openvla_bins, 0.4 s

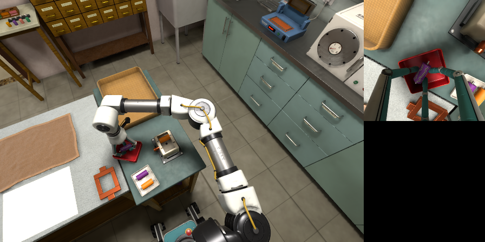R -282 143 910, 0 51 86, 52 74 -43, 28, tips 0 -23 200, 14 11 198, -15 11 199. Camera 894, 0 -50 -87

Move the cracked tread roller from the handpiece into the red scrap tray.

128 132 133 128 128 128 19 128 128 128 128 128 128 128 128 128
